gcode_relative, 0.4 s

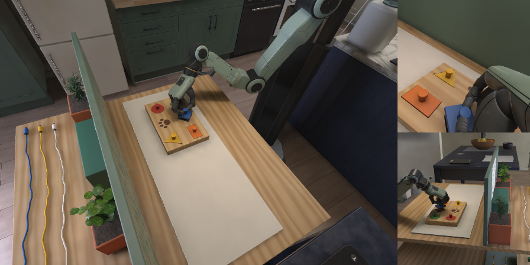R 552 -286 75, 9 25 -96, 95 -32 0, 8, tips 22 36 129, 24 72 130, 8 54 78, -13 51 69. Base. Camera 1073 103 748, -54 -32 -78, -57 82 6

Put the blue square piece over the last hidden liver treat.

G91 G1 X-3.3 Y-5.4 Z-7.3 A0.0 B0.1 C-0.2 S0.0
